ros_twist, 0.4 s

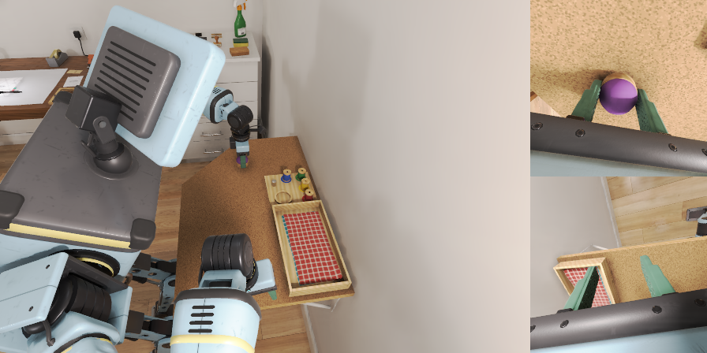R 402 -229 172, 24 0 -97, -97 0 -24, 60. L 424 382 21, 1 1 -100, 0 -100 -1, 48. Base. Camera 367 -470 812, 12 68 -72, 99 -15 2

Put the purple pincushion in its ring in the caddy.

right_twist: {linear: {x: 0.000, y: 0.000, z: 0.000}, angular: {x: 0.00, y: 0.00, z: 0.00}}
right_gripper: {position: 0.060}
left_twist: {linear: {x: 0.009, y: -0.013, z: 0.099}, angular: {x: 0.00, y: 0.00, z: 0.00}}
left_gripper: {position: 0.039}
cmd_vel: {linear: {x: 0.000, y: 0.000}, angular: {z: 0.000}}
